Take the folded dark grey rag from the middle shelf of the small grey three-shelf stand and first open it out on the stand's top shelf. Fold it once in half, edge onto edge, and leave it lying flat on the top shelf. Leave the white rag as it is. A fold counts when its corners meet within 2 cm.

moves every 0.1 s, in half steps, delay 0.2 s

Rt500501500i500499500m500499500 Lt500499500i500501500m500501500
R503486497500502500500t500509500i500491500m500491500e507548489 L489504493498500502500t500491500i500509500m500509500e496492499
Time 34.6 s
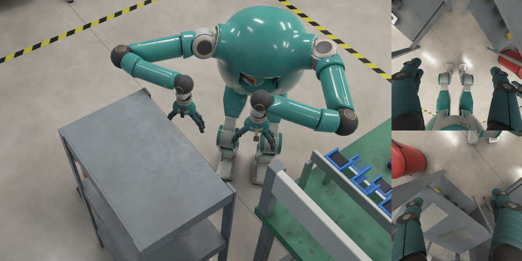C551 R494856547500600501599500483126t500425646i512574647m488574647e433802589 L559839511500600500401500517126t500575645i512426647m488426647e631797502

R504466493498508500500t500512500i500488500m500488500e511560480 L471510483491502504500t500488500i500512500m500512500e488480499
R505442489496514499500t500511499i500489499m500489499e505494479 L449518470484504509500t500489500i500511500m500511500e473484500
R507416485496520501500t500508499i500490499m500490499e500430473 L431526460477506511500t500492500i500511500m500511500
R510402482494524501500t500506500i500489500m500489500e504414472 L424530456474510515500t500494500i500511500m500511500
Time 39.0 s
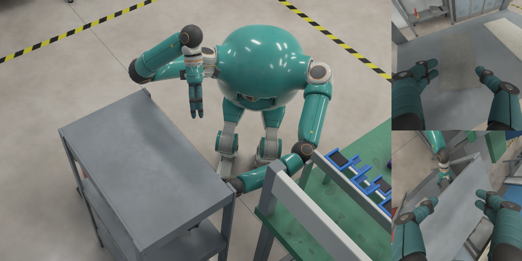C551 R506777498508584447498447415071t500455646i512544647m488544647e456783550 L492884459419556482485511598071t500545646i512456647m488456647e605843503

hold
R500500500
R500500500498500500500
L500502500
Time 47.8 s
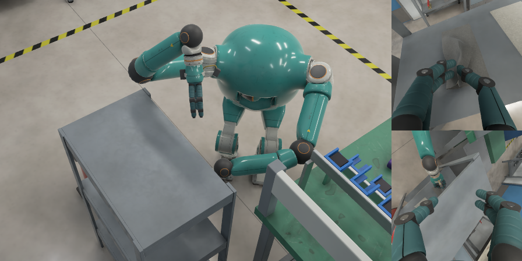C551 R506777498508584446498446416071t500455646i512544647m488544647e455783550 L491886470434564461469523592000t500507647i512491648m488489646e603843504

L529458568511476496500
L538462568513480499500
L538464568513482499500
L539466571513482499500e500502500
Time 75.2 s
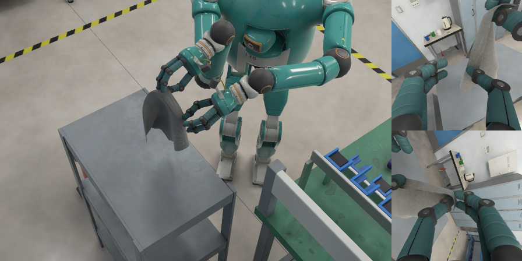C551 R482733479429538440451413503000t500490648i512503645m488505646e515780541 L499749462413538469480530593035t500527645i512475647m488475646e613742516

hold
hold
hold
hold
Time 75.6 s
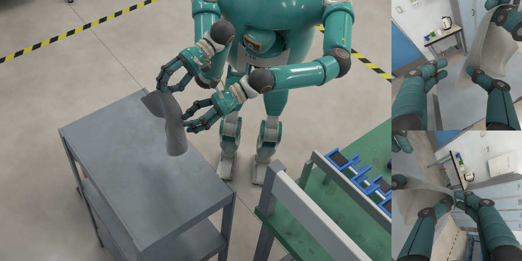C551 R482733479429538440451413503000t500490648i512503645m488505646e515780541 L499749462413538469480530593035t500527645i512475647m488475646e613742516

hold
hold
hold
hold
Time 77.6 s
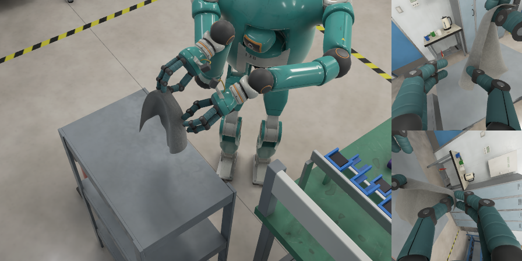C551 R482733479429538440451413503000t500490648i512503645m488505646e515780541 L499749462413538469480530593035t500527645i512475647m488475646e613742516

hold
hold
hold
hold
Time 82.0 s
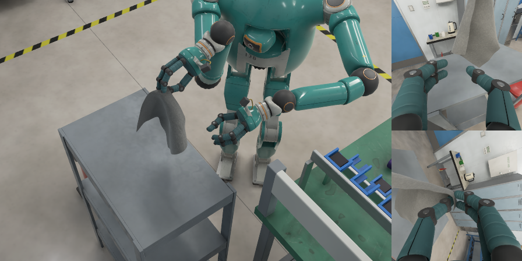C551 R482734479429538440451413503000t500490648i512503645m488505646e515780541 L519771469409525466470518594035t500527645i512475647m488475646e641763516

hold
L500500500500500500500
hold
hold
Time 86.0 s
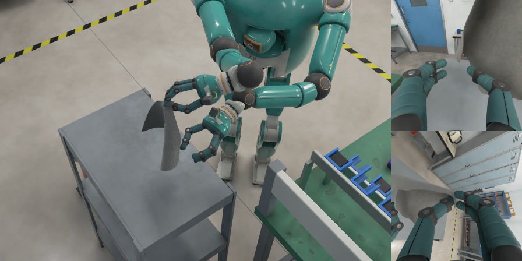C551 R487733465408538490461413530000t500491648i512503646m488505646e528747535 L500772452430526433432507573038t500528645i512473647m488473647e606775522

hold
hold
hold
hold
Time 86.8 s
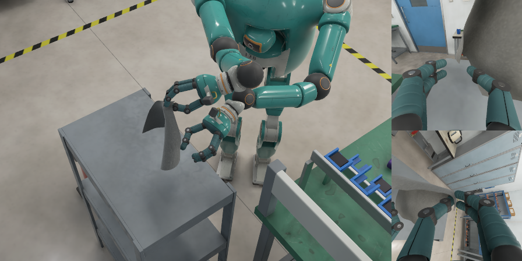C551 R487733465408538490461413530000t500491648i512503646m488505646e528747535 L500772452430526433432507573038t500528645i512473647m488473647e606775522

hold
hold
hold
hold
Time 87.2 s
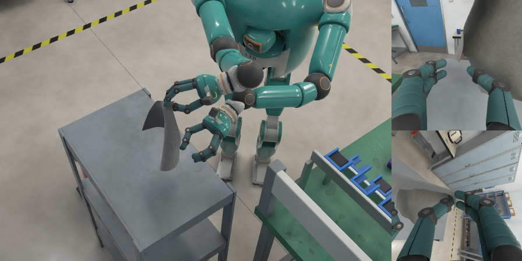C551 R487733465408538490461413530000t500491648i512503646m488505646e528747535 L500772452430526433432507573038t500528645i512473647m488473647e606775522

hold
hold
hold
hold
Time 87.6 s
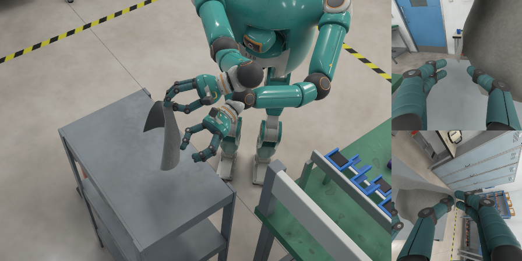C551 R487733465408538490461413530000t500491648i512503646m488505646e528747535 L500772452430526433432507573038t500528645i512473647m488473647e606775522

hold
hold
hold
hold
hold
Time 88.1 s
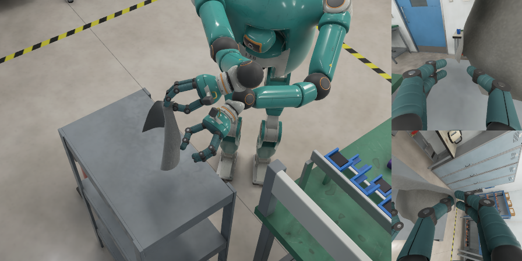C551 R487733465408538490461413530000t500491648i512503646m488505646e528747535 L500772452430526433432507573038t500528645i512473647m488473647e606775522

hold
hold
L481498492t500495500i500505500m500505500
L463496481498498502500
L457496472t500495500i500505500m500505500
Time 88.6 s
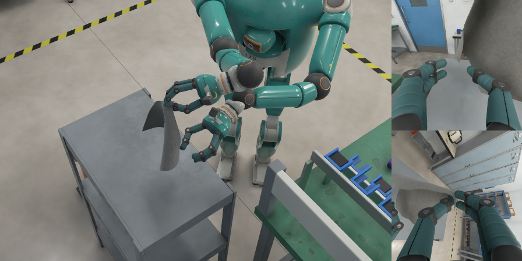C551 R487733465408538490461413530000t500491648i512503646m488505646e528747535 L500772452430526433432507573038t500528645i512473647m488473647e606775522

L462498467498500502500t500495500i500505500m500505500
L472498471t500495500i500505500m500505500
L483500478498500502500t500495500i500505500m500505500
L491500486t500495500i500505500m500505500
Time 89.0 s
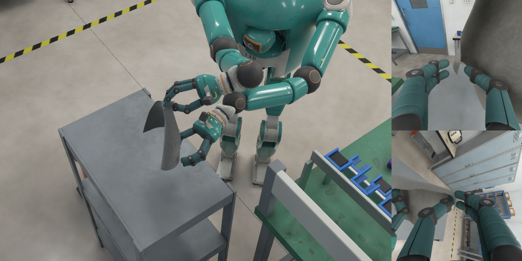C551 R487733465408538490461413530000t500491648i512503646m488505646e528747535 L492771447431524432432507573026t500522645i512479647m488479647e596768525

L496500491t500495500i500505500m500505500
Lt500495500i500505500m500505500
L501500496t500495500i500505500m500505500
Lt500495500i500505500m500505500
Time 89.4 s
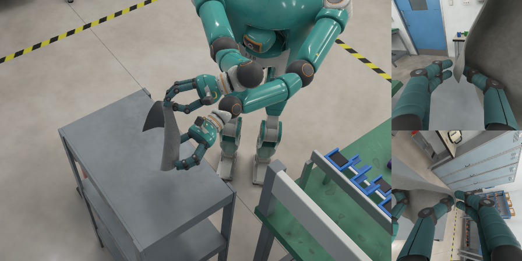C551 R487733465408538490461413530000t500491648i512503646m488505646e528747535 L490771443430523432432507573015t500517645i512484647m488484647e590764526

Lt500495500i500505500m500505500
Lt500495500i500506500m500505500
Lt500495500i500506500m500505500
Lt500494500i500506500m500506500
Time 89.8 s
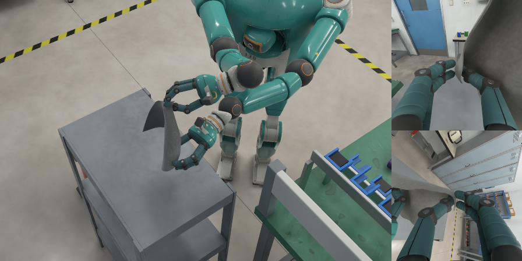C551 R487733465408538490461413530000t500491648i512503646m488505646e528747535 L490771442430523432432507573002t500510645i512491647m488490647e590763526

Lt500498499i500508499m500507499
Lm500509498
Lt500490496i500509496m500508496
Lt500483493i500511494m500511494
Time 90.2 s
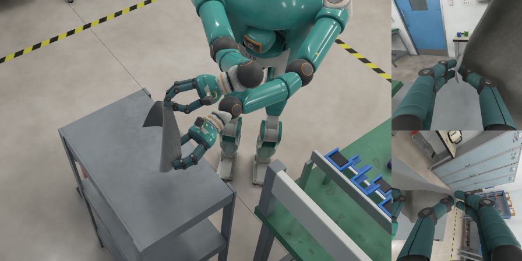C551 R487733465408538490461413530000t500491648i512503646m488505646e528747535 L490771442430523432432507572000t500510647i512493649m488492649e590763526

Lt500479491i500514493m500513493
hold
Lt500481491
hold
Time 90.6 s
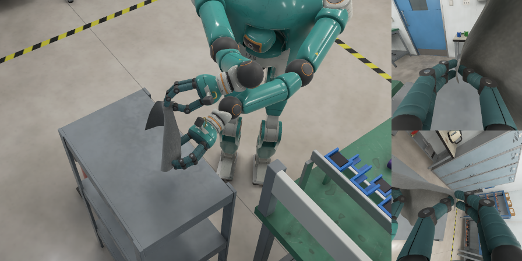C551 R487733465408538490461413530000t500491648i512503646m488505646e528747535 L490771442430523432432507572000t500509647i512494648m488493648e590763526

hold
hold
hold
hold
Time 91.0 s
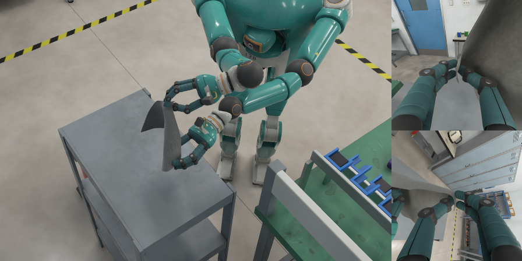C551 R487733465408538490461413530000t500491648i512503646m488505646e528747535 L490771442430523432432507572000t500509647i512494648m488493648e590763526

hold
hold
hold
hold
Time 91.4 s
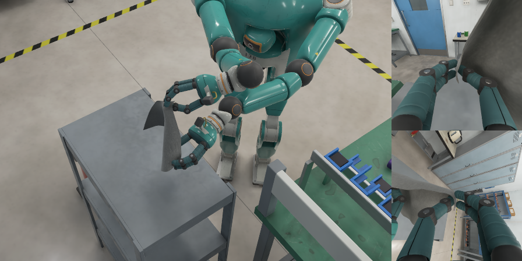C551 R487733465408538490461413530000t500491648i512503646m488505646e528747535 L490771442430523432431507572000t500509647i512494648m488493648e590763526

hold
hold
hold
hold
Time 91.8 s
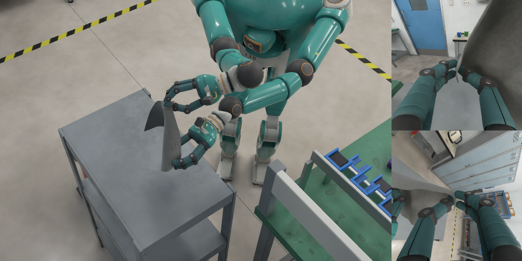C551 R487733465408538490461413530000t500491648i512503646m488505646e528747535 L490771442430523432431507572000t500509647i512494648m488493648e590763526

hold
R493504503502496502500 L500500498493502494500
R486510509503488503500 L499500496487506487500
R478520515507480506500 L497498493478510479500
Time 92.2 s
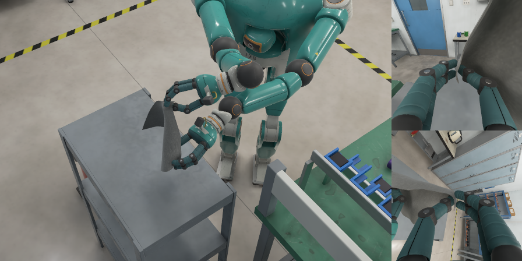C551 R487733465408538490461413530000t500491648i512503646m488505646e528747535 L490771442430523432431507572000t500509647i512494648m488493648e590763526

R472524522508476508500 L497496493469512472500
R470524524508474510500 L499494494468512470500
R472522522506474510500 L499492494468512468500
R470522522506476508500 L499488496468514468500
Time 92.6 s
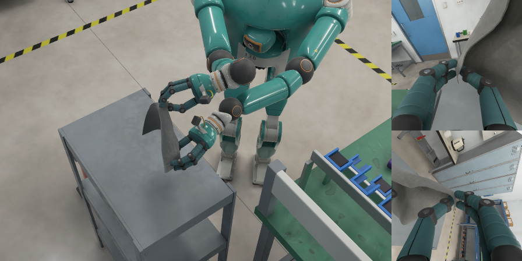C551 R482737468409535479461410521000t500491648i512503646m488505646e524764536 L489770441429522433439529574000t500509647i512494648m488493648e590760526

R470524524508474508500 L501484496468514468500
R468524523508474508500 L500482498468514468500
R468526523508474508500 L498480502468514468500
R468524523508476508500 L497476505468512470500
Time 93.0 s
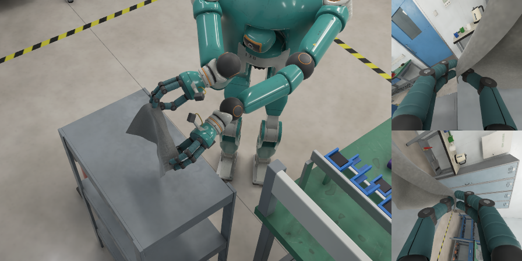C551 R475742472413531462464407508000t500491648i512504646m488505646e520781541 L489768440428523434457559568000t500509647i512494648m488493648e589754526

R470522522508476508500 L496474507468512470500
R471522520508476508500 L493474511468514468500
R468524521508476508500 L491474512468514468500
R466524523508474508500 L488476516468514468500
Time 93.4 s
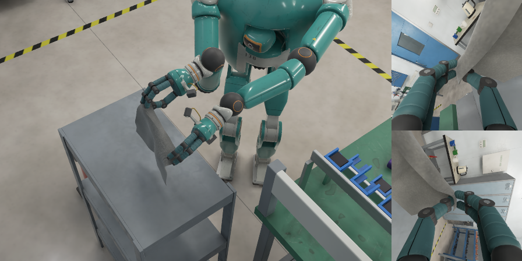C551 R469747477420529448469405496000t500491648i512504646m488505646e514793548 L488763441428524435480582554000t500509647i512494648m488493648e589749525

R468524521508474508500 L487476520468512470500
R473520518507478506500 L488480518473510473500
R478516515505482505500 L489484514478510479500
R483512511503486503500 L491488512483508484500
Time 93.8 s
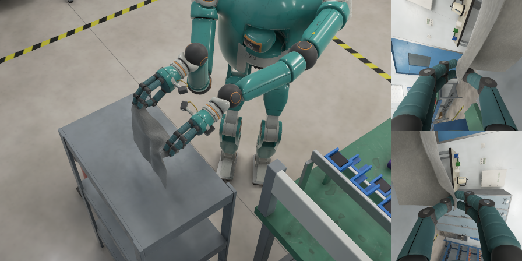C551 R462752481430527435477404485000t500491648i512504646m488505646e507802554 L486758444427526436505594533000t500509647i512494648m488493648e589743525

R488508508503490503500 L493492511488504489500
L497496503493502494500
hold
R500500500 L500500500
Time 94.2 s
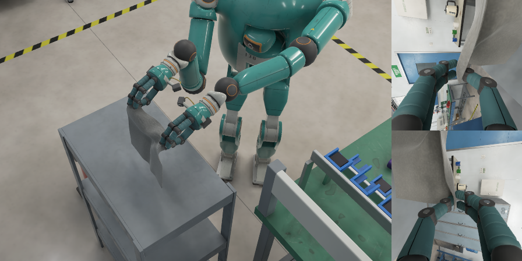C551 R458755484437527428482404480000t500491648i512504646m488505646e502806558 L484755447428527437520596519000t500509647i512494648m488493648e588740526

hold
hold
hold
hold
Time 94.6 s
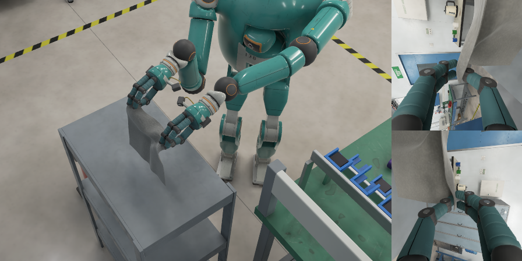C551 R458755484437527427482404479000t500491648i512504646m488505646e502806559 L484755447427527437520596518000t500509647i512494648m488493648e588740526

hold
hold
hold
hold
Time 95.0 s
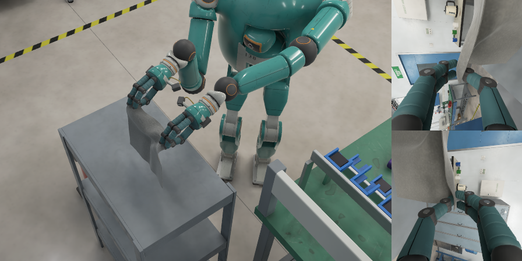C551 R458755484437527428482404479000t500491648i512504646m488505646e502806559 L484755447427527437520596518000t500509647i512494648m488493648e588740526

hold
hold
R500518500 L502516500
R503538503500500498500 L505536503500500498500
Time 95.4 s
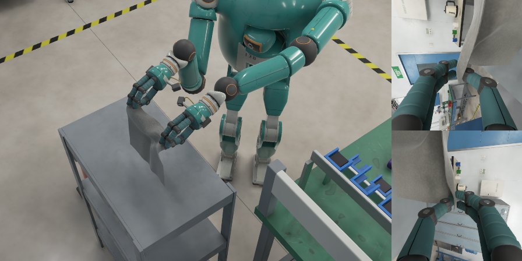C551 R458755484437527428482404479000t500491648i512504646m488505646e502806559 L484755447427527437520596518000t500509647i512494648m488493648e588740526

R520552513503498497500 L518554512503500495500
R537558525508498494500 L533556524506500493500
R548558532510500492500 L548556532509500490500
R550552534513502489500 L554552535511500488500
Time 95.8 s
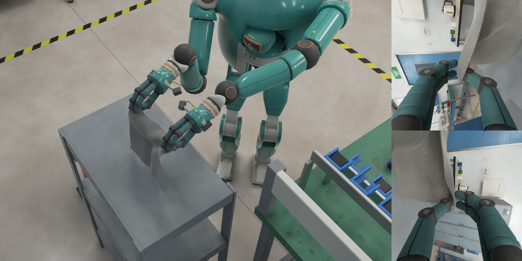C551 R460762485438529427481404478000t500491648i512504646m488505646e504810563 L486762448428529437522596519000t500509647i512494648m488493648e592742524

R550552534515500487500 L551552536513500487500e560508479
R550554534515500487500 L547554535514500485500e551506483
R548556534515500487500 L545554535514500483500e542502487
R546560531518500486500 L546560533514500483500e537502490
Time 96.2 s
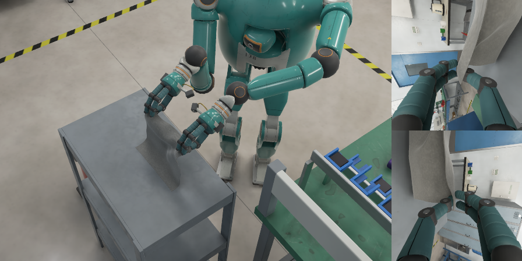C551 R470774493440540431474408470000t500491648i512504646m488505646e512816569 L497774456431540439530592527000t500509647i512494648m488493648e606745517

R543558528515500487500 L543558528514502485500
R541564528515500487500 L539566525514502485500
R537568525518500486500 L535566525514500485500
R534568522518500486500 L532566524514500483500
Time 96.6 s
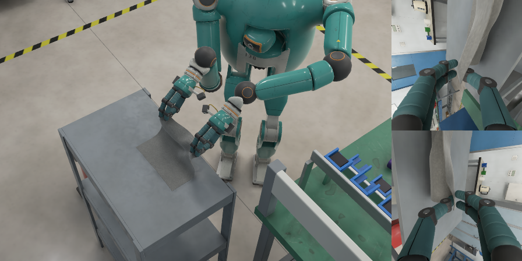C551 R481787500445553436465416460000t500492648i512505646m488505646e520820575 L507787463437554444540584535000t500509647i512494648m488493648e615746515

R525558516513500489500 L525556518511500486500
R516540510510500490500 L516540512509500490500
R507520506 L509520506506500493500
L502506500
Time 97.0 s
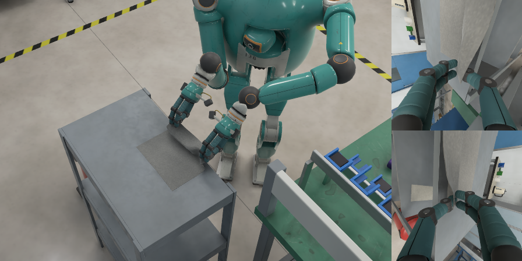C551 R488802505451566443457424450000t500492648i512505647m488506647e527823582 L514801468443565450549576543000t500509647i512494648m488493648e618748515

R500500500
hold
hold
L500500500
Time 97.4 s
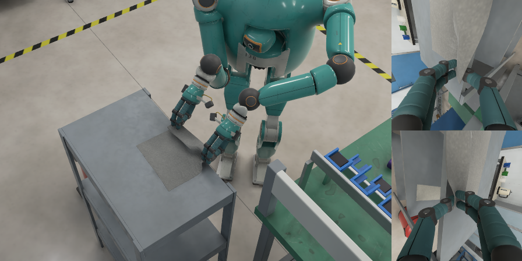C551 R489804506452568445455427448000t500492648i512505647m488506647e528823583 L515804469445568452552573545000t500509647i512494648m488493648e618748515

hold
R502502502 L502500502
R514504509 L514504509
R527506518 L527508518
R534508522 L534508522
R532508520 L532508522
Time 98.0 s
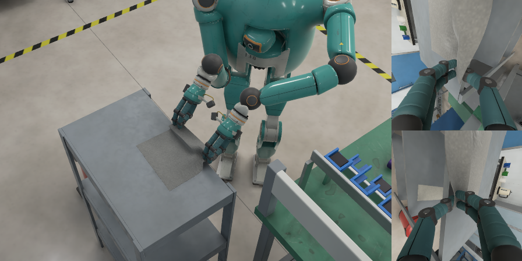C551 R491805507452568444455427449000t500492648i512505647m488506647e529824584 L517805471445568452552573545000t500509647i512494648m488493648e619748514

R518504512 L520506513
R505502503
hold
hold
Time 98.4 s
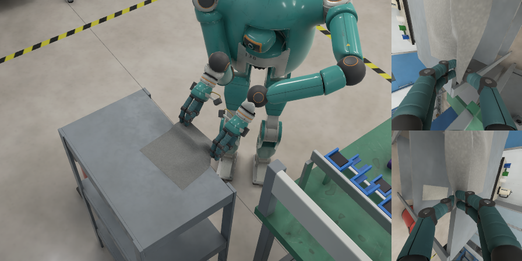C551 R496806511452568444455427449000t500492648i512505647m488506647e533825589 L522806474445568452552573545000t500509647i512494648m488493648e626749514

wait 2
R495500497 L491500496
R487500493 L484500490
R480500487e482498488 L475500482500500502500
R477500482e479498485 L468500478
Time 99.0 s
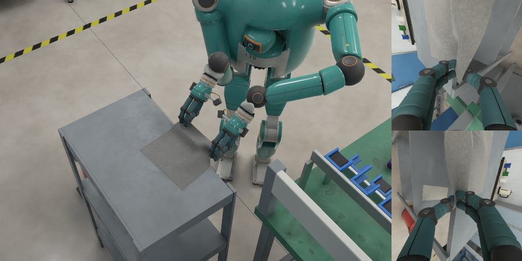C551 R496806511452568445455427449000t500492648i512505647m488506647e532825588 L522806474445568452552573545000t500509647i512494648m488493648e625749514

R475500482 L464500477
R475500482 L464500477
R475502484 L467500476
R475500484 L467500476
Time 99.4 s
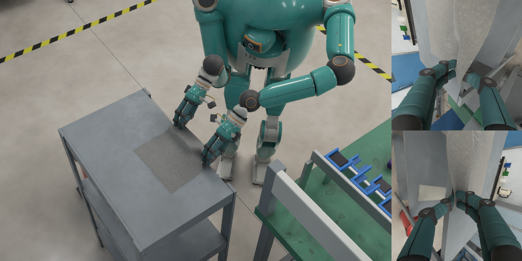C551 R491806507452568445455427448000t500492648i512505647m488506647e529824585 L514806469444568452551573545000t500509647i512494648m488493648e618749515

R475500482 L466500478
R475500482 L466500478
R481500485 L473500482
R486500491502502502500 L482500488
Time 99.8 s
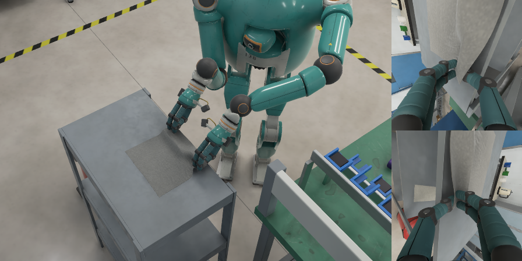C551 R485806503452568445455427448000t500492648i512505647m488506647e525823582 L507806464445568452551573545000t500509647i512494648m488493648e609751517

R493500496 L491500494
R498500500500500500500 L497500497
hold
R500500500
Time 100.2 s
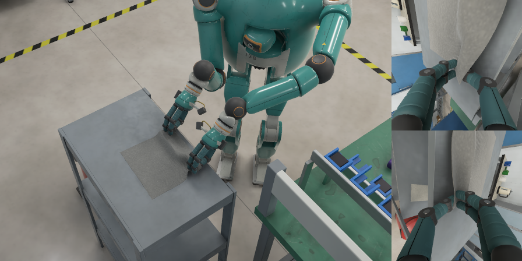C551 R483806501451568445455427448000t500492648i512505647m488506647e523823580 L503806461445568452551573545000t500509647i512494648m488493648e603752519

Li500514493
R497498497t500513493i500495497m500494497 L498498500t500487493i500509495m500509495
R493496494t500501496i500503499m500503499 L498496498500500498500t500498497i500499498m500499498
R493494494t500493498i500509500m500508500 L498494498t500506499i500492499m500493499
R498494500t500492498i500509500m500508500 L500494500t500508499i500491499m500493499
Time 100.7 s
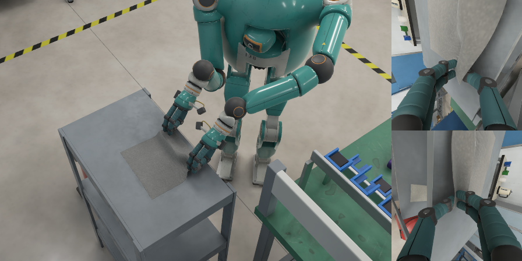C551 R482806501452568445455427448000t500492648i512506646m488507647e523823580 L503806461445568452551573545000t500509647i512493648m488492648e602752519

R506494508m500507500 L507494504m500494500
R515494514t500497500i500503500m500503500 L519494508t500503500i500497500
R525494524 L532494513
R534492532 L543494520
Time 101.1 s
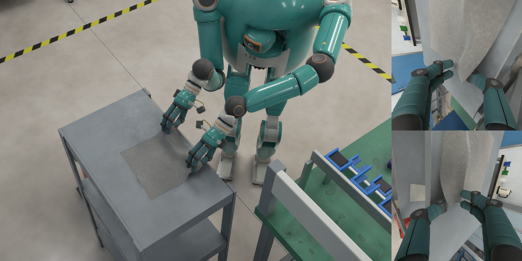C551 R482805501452568445455427448014t500484645i512515646m488515646e523822579 L504804461445568452552573545014t500516645i512485647m488486646e603751519

R543484537 L549486526
R545478537 L551478528
R533478526 L544476524
R518482512 L530482519
